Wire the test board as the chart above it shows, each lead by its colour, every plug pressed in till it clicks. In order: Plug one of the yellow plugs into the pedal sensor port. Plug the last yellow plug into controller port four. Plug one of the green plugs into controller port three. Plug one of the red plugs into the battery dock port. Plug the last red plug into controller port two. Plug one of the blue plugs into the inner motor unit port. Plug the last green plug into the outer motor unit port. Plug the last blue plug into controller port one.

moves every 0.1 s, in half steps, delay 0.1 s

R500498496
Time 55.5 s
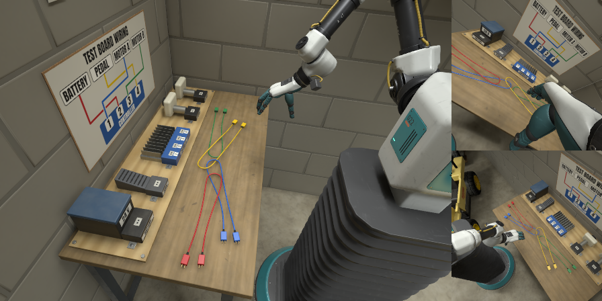C543 R555627435500600499402500518096t515488623i521606624m504606625r487607622l472604602e618513450

Rm500498500
Ri498500500m500481499r500489501l500498501
Ri496500500m500456485r500458494l502476507
Ri495500500m502444462r502436467l506446496
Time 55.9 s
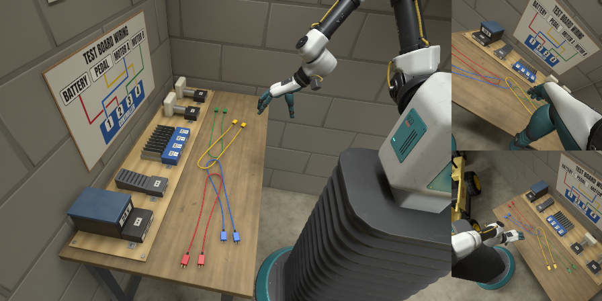C543 R555627435500600499402500518096t515488623i520606624m504595625r487600622l472603603e619514451

Rm502457456r503448447l507438468
Ri498500500m502481467r502476454l504461454
Rr501496475l502487462
R498500495m500499493l500501484
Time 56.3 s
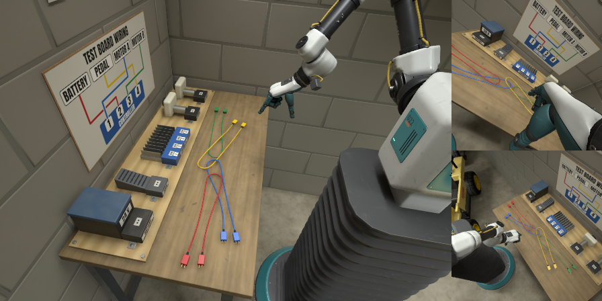C543 R555627435500600499402500518072t515488623i516605624m506544579r490540570l478539566e619514451

Rm500500496r500500498l501500495
Rr500500498
R496498494499500502500l500500498
R489498495494500504500
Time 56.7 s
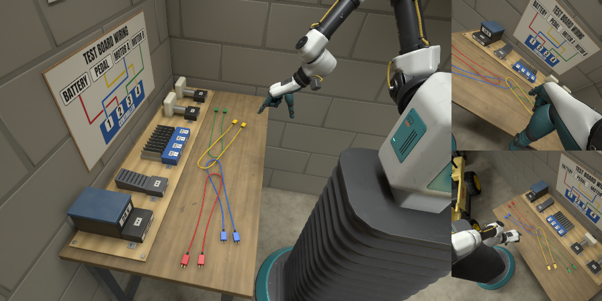C543 R555627435500600499402500518072t515488623i516605624m506544575r490540567l479539561e618513451

R483500494490500506500l500500499
R478500496488500507500
R470498497484500510500
R466498497481500513500
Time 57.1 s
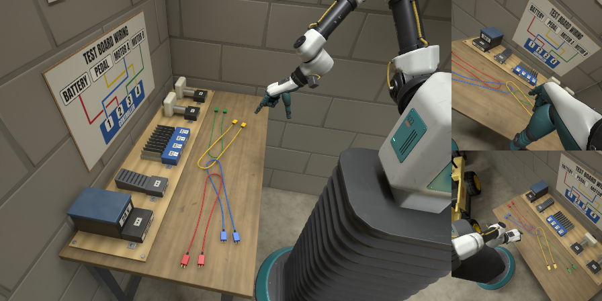C543 R551627434496600492402497518072t515488623i516605624m506544575r490540566l478539560e619516454

R462498502477500516500e521552559
R460498505474502517500e524562562
R457496511472502518500e529568560
R457498515471504519500e529574560
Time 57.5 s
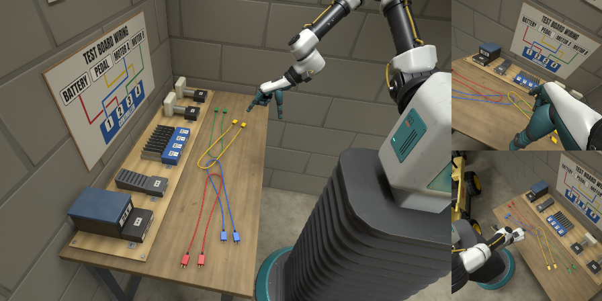C543 R543627435486596476402490520072t515488623i516605624m506544575r490540566l478539560e622524463

R460500523472504522500
R464506529472506522500
R468508536472508522500
R471512542472508522500
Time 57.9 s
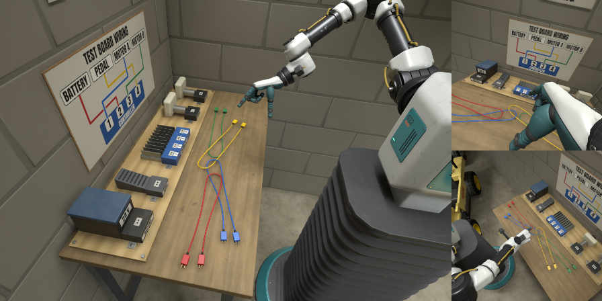C543 R535627440472586458405481526072t515488623i516605624m506544575r490540566l478539560e628539474

R478518547472510522500
R486524549475510521500
R494530550475512521500
R500536551477512520500
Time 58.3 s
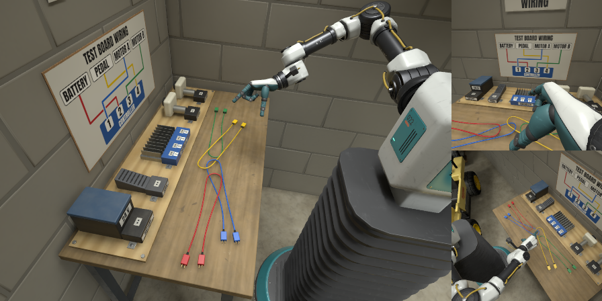C543 R531632451455570445411473537072t515488623i516605624m506544575r490540566l478539560e638563483

R507542550478514518500
R514544546482514516500
R516546541482514514500
R519546535486512511500
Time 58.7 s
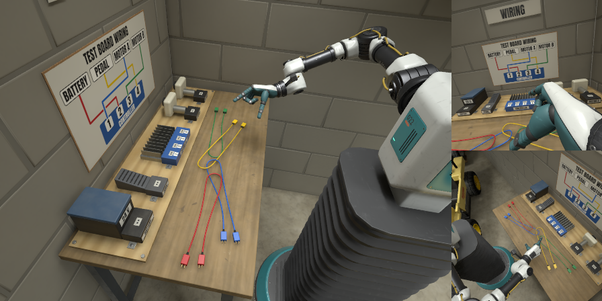C543 R532639460444557441418469548072t515488623i516605624m506544575r490540566l478539560e644578484

R521546530487510509500
R524544525489510508500
R522540519490510506500
R520534514493508506500
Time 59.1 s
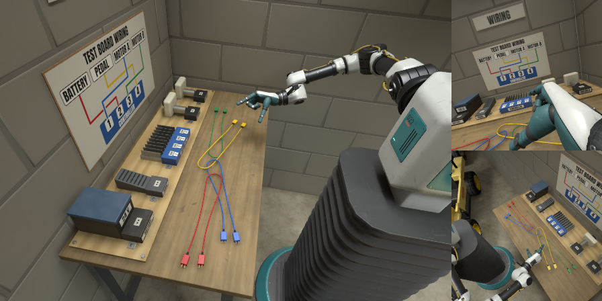C543 R536649466436548440424468557072t515488623i516605624m506544575r490540566l478539560e651592482

R515524510494506504500
R513516506496504503500
R506508501
R503502499
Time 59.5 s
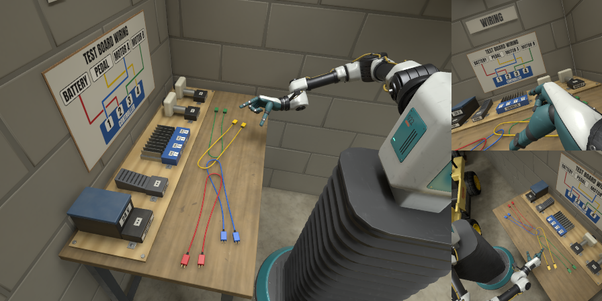C543 R539654468432544441427469561072t515488623i516605624m506544575r490540566l478539560e654599479

hold
hold
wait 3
R500494496
hold
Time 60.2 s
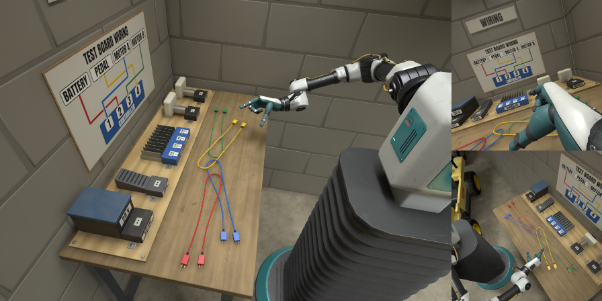C543 R539654468432544441427469561072t515488623i516605624m506544575r490540566l478539560e654599479

R500494496
hold
hold
hold
R502498501493504506500t500510501i499490501
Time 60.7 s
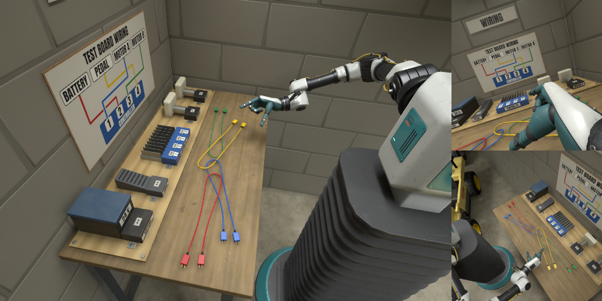C543 R539653468432544441427469561072t515488623i516605624m506544575r490540566l478539560e654599480

R502500505483510512500t500512501i499489501
R500502509472516518500t500513501i500487501
R499500511466518521500t500512500i500487500
R498496513459522527500t500513500i500487500
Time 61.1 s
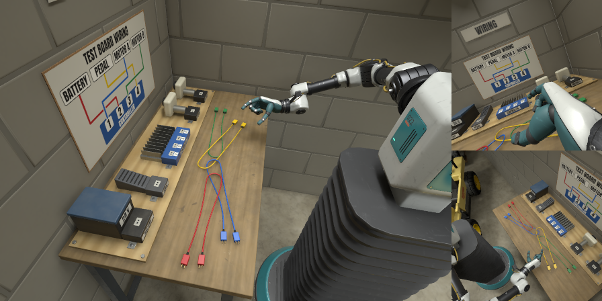C543 R539654469426533441433471568055t515499624i515594625m506544575r490540566l478539560e657606477

R496494514452524531500t500513500i500488500
R492492512449524533500t500512500i500488500
R490490511448522535500t500511500i500489500
R488486512450520536500t500509500i500495500
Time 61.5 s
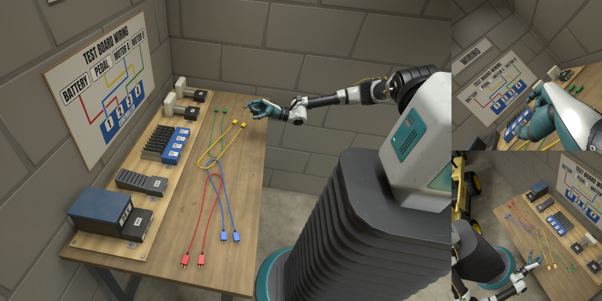C543 R538651473413494450451486586030t515515624i515577625m506544575r490540566l478539560e658626465

R488484512450520536500t500502500i500496500
R487484514448518535500t500502500
R489484515447518537500t500502499i500495499m500500499
R489486515447516537500t501513497i502486497m500500497r500501498l501500498
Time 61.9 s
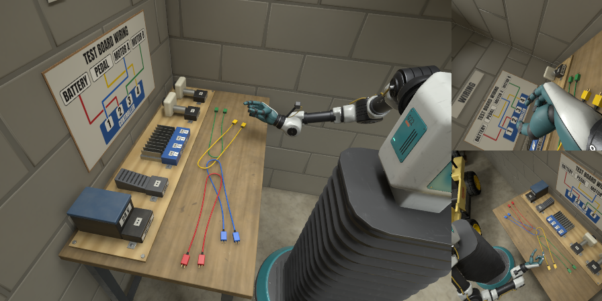C543 R536648476413462467463504593022t515521624i515572625m506544575r490540566l478539560e655637456

R487486514449514538500t500504499i500496499m500500499r500501500l501500500
R487488514449512538500t501510498i501491498m500500498r500501498l500500498
R488490516449512538500t499494502i498508502m500500502r500500501l500500501
R488492516449512538500i499507502
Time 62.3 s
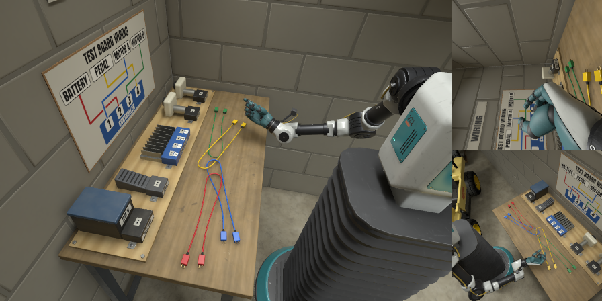C543 R534644480425434495468529590010t516528623i516564624m506544573r490541565l479539559e648647446

R488494516448512540500
R488496516450510540500
R488500516450508540500
R488504516450508540500
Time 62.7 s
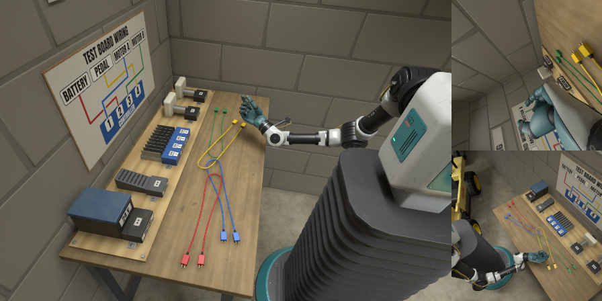C543 R532643485446420526463550578019t515523625i515571626m506544574r490540566l479539560e638652436

R489508515450508540500
R487510514449508542500
R488512512449506542500
R486516511451506543500
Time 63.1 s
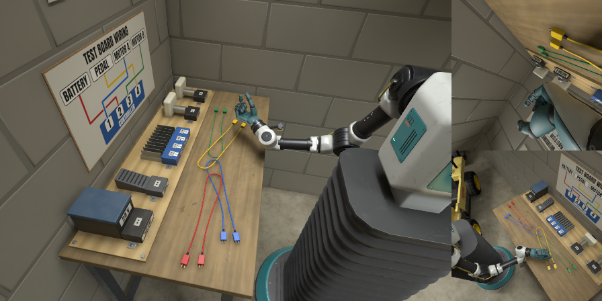C543 R530646490474424560449563558019t515523625i515571626m506544574r490540566l479539560e626655428

R486520511452508541500
R485524508451508543500
R483526508451508543500
R484530506451508543500
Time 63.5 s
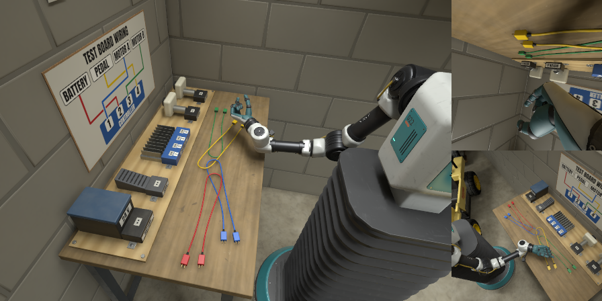C543 R529650493495441581435563542019t515523625i515571626m506544574r490540566l479539560e619655424

R482530505451508543500
R483534503453510544500
R481534502453510544500
R483536503453512542500
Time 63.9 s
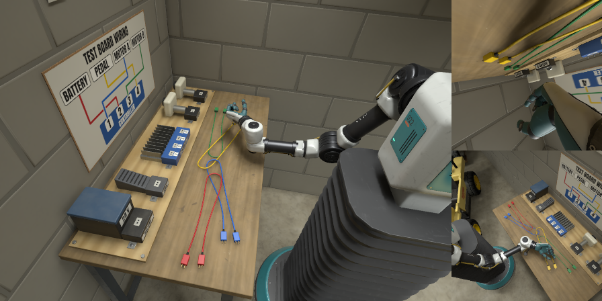C543 R526659495514473595419552527019t515523625i515571626m506544574r490540566l479539560e612654421

R483536503453512544500
R483538503453514544500
R486542502453516544500
R488540503453518542500
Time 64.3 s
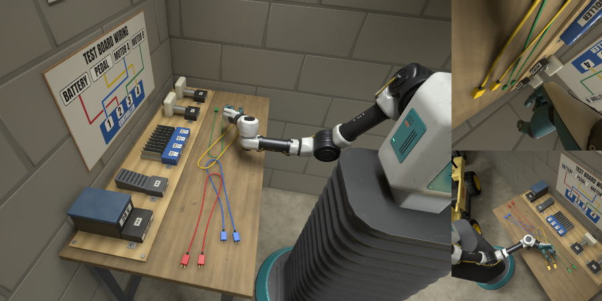C543 R522668496525510596408534520019t515523625i515571626m506544574r490540566l479539560e606652421

R490540506453520542500
R494538508454522540500
R498540510456524541500
R499532511461522535500
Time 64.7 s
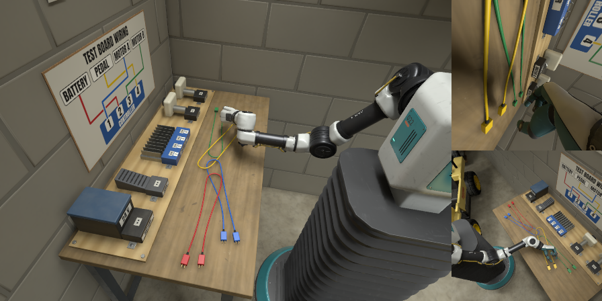C543 R520679497529548583404514525019t515523625i515571626m506544574r490540566l479539560e602649423

R504524511469518528500
R505514509480512519500
R503510504488508512500
R502504501492506507500
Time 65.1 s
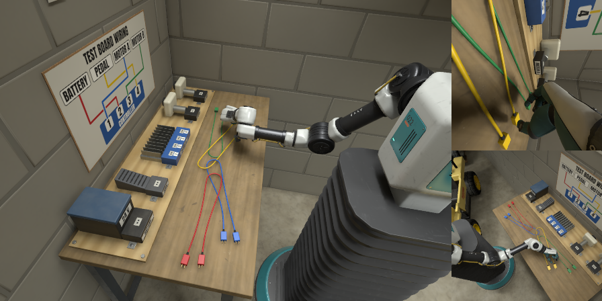C543 R520686499526570566407501536019t515523625i515571626m506544574r490540566l479539560e602648427

hold
R503496499
hold
hold
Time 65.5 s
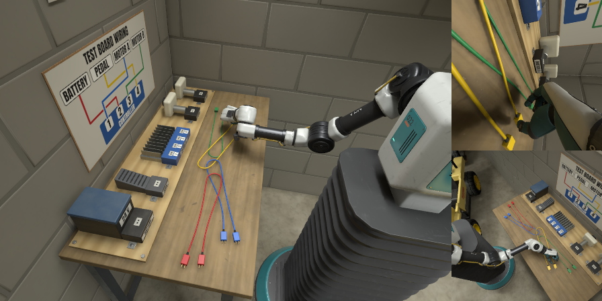C543 R520687499526573563408500538019t515523625i515571626m506544574r490540566l479539560e602648428

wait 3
R522494495503504499500
R541490493503506499500
R550490493505508498500
R545488495504508500500
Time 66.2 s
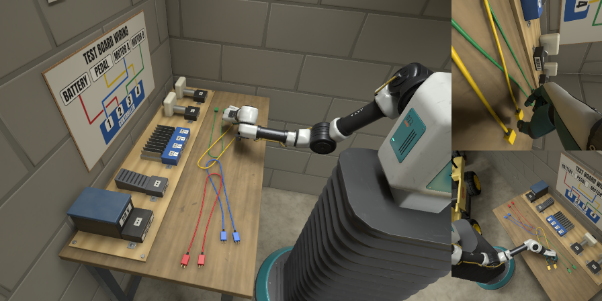C543 R525686499528572563409500541019t515523625i515571626m506544574r490540566l479539560e608650428

R531492495
R517492497503502499500
R508496497
hold
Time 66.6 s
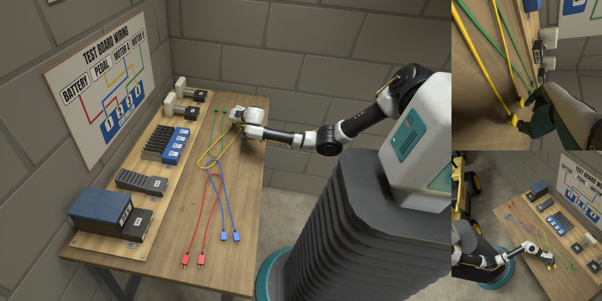C543 R531685499530571564410499543019t515523625i515571626m506544574r490540566l479539560e611652427

hold
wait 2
R500492487498504499500
R496488476496506498500
R494484471496506498500
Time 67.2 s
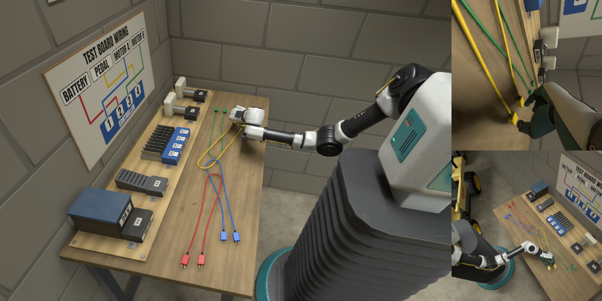C543 R531685497532571563411500545019t515523625i515571626m506544574r490540566l479539560e610652426

R494486475496506498500
R498490481
R499494488
R503496495500502500500
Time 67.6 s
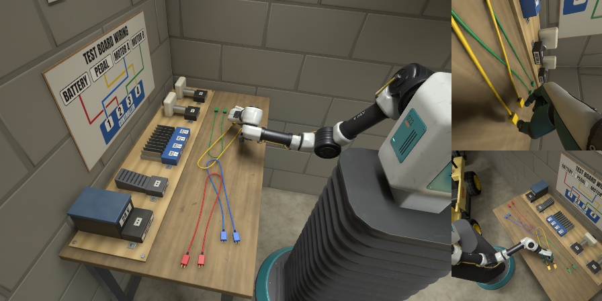C543 R530683493534572560412502548019t515523625i515571626m506544574r490540566l479539560e608651424

hold
R501496498
hold
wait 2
R510504507499498502500t501502500i500498500
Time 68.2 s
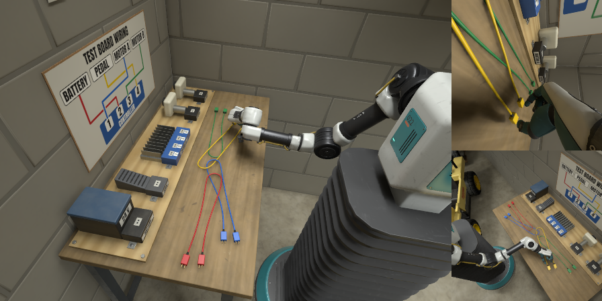C543 R530683493535572560413502548019t515523625i515571626m506544574r490540566l479539560e608651424

R516514517500496504500
R523522526500494504500t500502500
R521524530
R519522529501498503500
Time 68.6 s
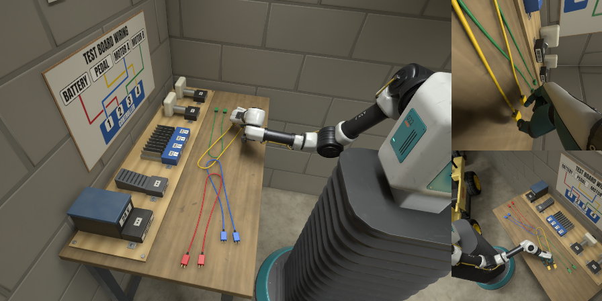C543 R533687498531573561411500546017t515525625i515569626m506544574r490540566l479539560e613652427

R515520520
R508510511
hold
hold
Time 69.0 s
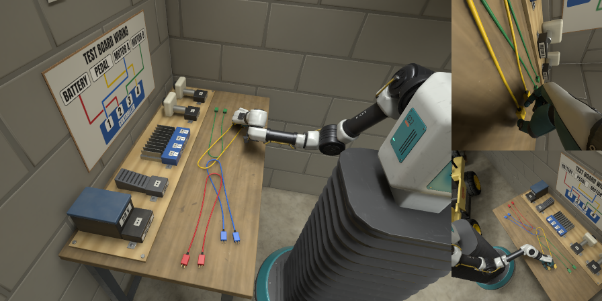C543 R535690501530573561411499546016t515525625i515569626m506544574r490540566l479539560e615652429

hold
R501498498
R501502498
R501506498
R501506498
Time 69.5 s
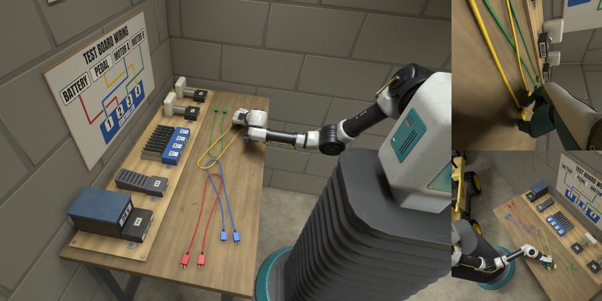C543 R535691501531573561411499546016t515525625i515569626m506544574r490540566l479539560e615652429

R501506498
R501496498
Rt501500500
R501496498
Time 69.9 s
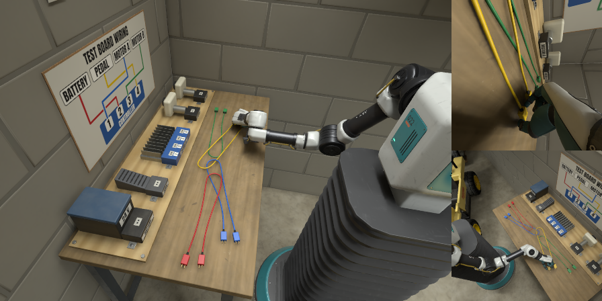C543 R535691501530573561411499546016t514525625i515569626m506544574r490540566l479539560e614652429

hold
hold
hold
R501494494
R500494491
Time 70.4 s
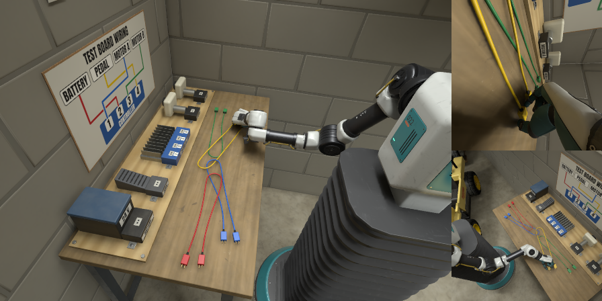C543 R535691501530573561411499546016t515525625i515569626m506544574r490540566l479539560e614652429

R500494491
R499496493
hold
hold
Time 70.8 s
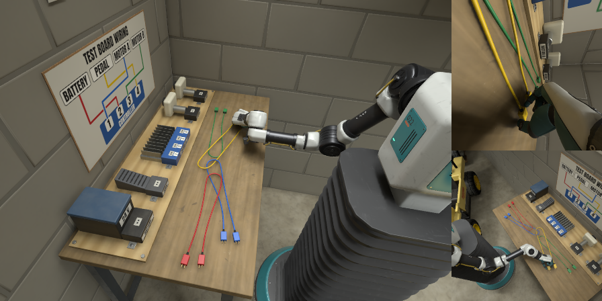C543 R535691499530573561411499546016t515525625i515569626m506544574r490540566l479539560e614652428

hold
Rt500506500i500494500
hold
Ri500494500
Rt500505500i500493500
Rt500505500i500493500
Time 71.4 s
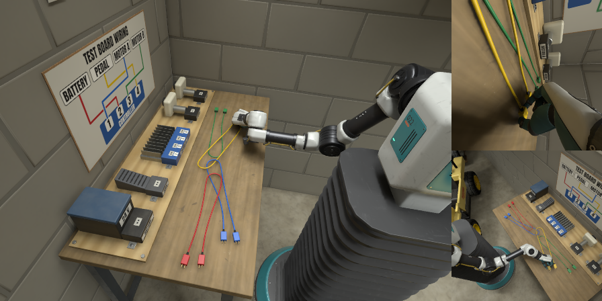C543 R534691499530573561411499546009t515530625i515564626m506544574r490540566l479539560e614652428

Rt501506498i501493498m500500499
Rt501512496i502489495m500500497r500500497l500500498
Rt502517494i503484493l501500497
Rm500500497r500500497
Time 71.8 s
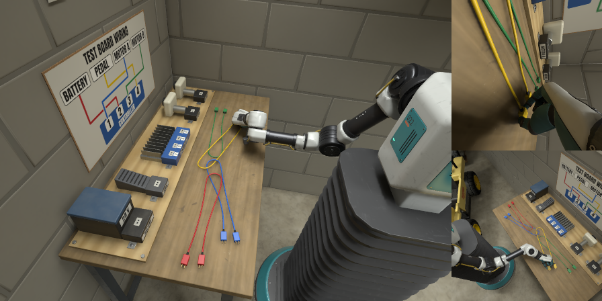C543 R534691499530573561411499546007t515531625i515561626m506544573r490540566l479539559e614652428

Rm500500497r500500497l501501497
Rm500500497r500500497
Rm500500497l500500498
Rm500500497r500500497l500500498
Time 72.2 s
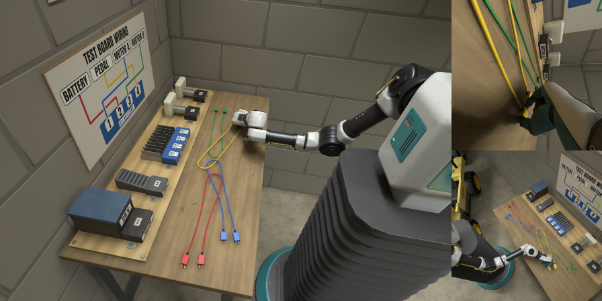C543 R534691499530573561411499546006t515532624i516561625m506544569r490540561l479540555e614652428

R501494498
R501474498t501516495m500500497r500501497l500501498
R498446499
R494412504504502502500m500500497l500501498
R490390506m500500497r499501498
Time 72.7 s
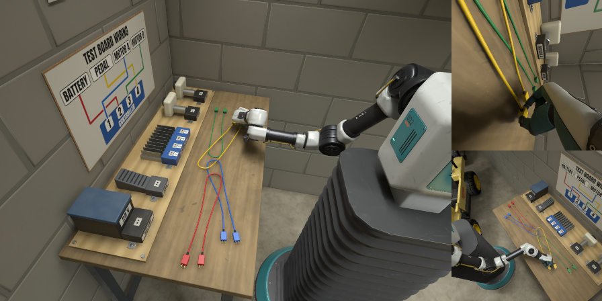C543 R534685500530573561411499546006t515532624i516561625m506544565r490541558l479541553e614652430

R490376506505504503500
R495376502505504503500
R503386495m500501500r500502499l500501499
R511410492500500500500
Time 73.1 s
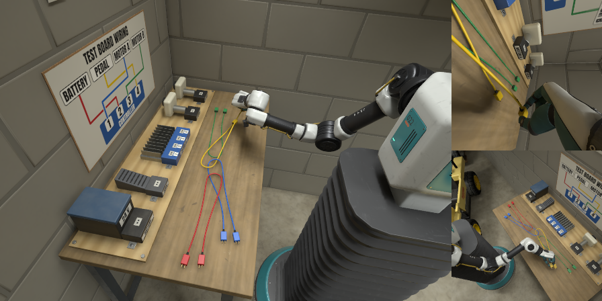C543 R533664501530572563412496547006t515532624i516561625m506544563r490542556l478541551e611649433

R511484492496498498500
R511554492493496497500
R508562493494496495500
R504516495
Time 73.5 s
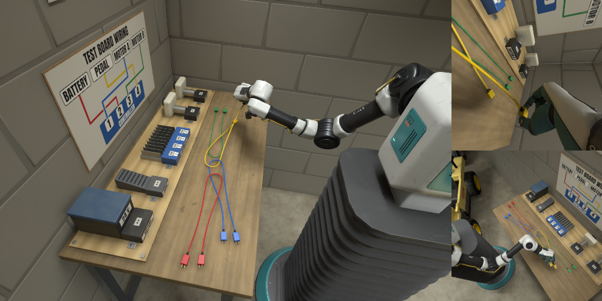C543 R534662500530573561411498546007t515532624i516561625m506545563r490543555l478542550e612649434

hold
hold
hold
R501496498
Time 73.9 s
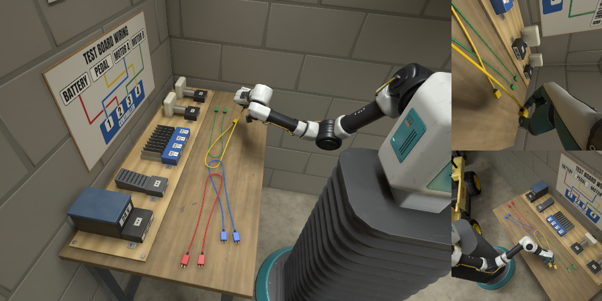C543 R535662500530573561411499545007t515532624i516561625m506545563r490543555l478542550e612649434

hold
B500499502
B501498510
B502495521
B503493532
B504490542
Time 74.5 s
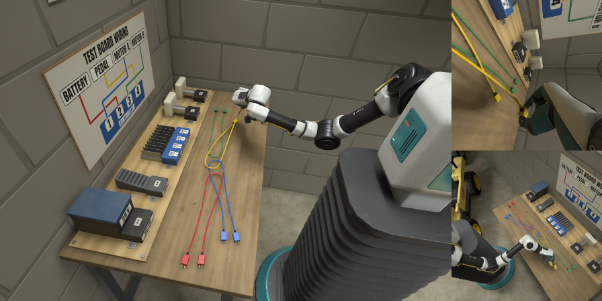C543 R530662497529573562410499543007t515532624i516561625m506545563r490543555l478542550e610649434

B505488551
B505486559
B506484566
B507483573
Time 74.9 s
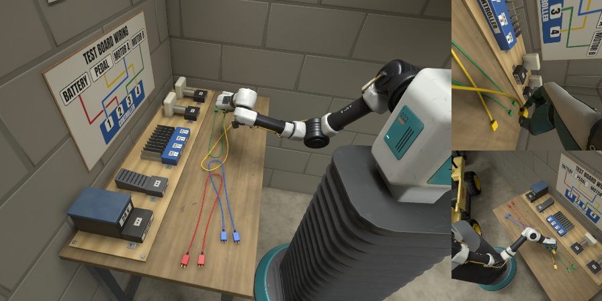C543 R510662487519573565404499529007t515532624i516561625m506545563r490543555l478542550e598649435

B508482577
B508482580
B508481582
B508481582
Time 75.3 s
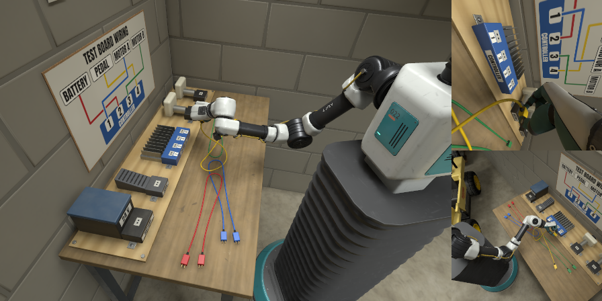C543 R482662464504573568400499507007t515532624i516561625m506545563r490543555l478542550e579649433

Rt503517495 B507481580
B507483575
B507484571
B506485565
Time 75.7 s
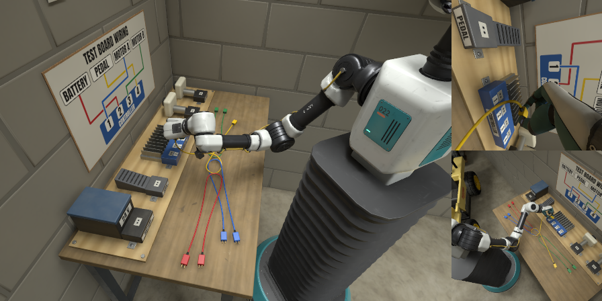C543 R456662430487573567402499481006t515532624i516561625m506545563r490543555l478542550e556649425

B505487556
B504489548
B504491539
B503493528
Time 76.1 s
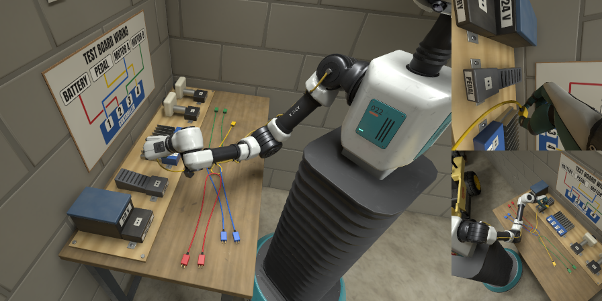C543 R445662406476573564406499466006t515532624i516561625m506545563r490543555l478542550e546649418

B501496517
hold
hold
hold
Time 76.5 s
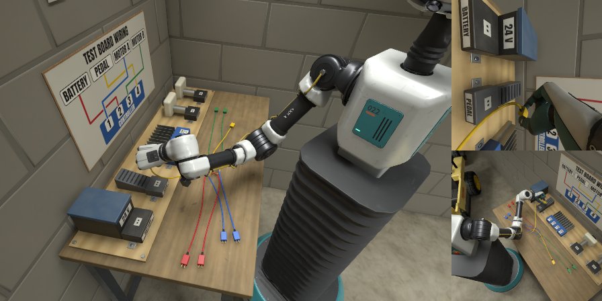C543 R443662400473573563408499462006t515532624i516561625m506545563r490543555l478542550e544649416

hold
hold
R507498494494508504500
R515496492488516507500
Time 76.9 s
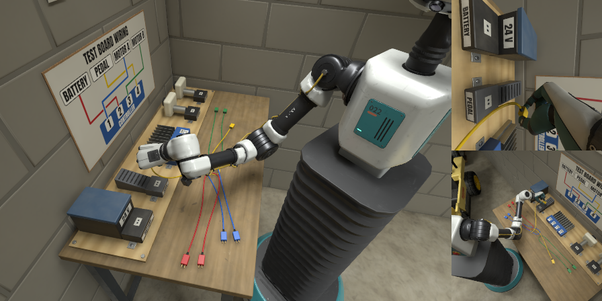C543 R443662400473573563408499462006t515532624i516561625m506545563r490543555l478542550e544649416

R519494492481526513500
R518490495476532518500
R513486506473534520500
R506484516470536521500
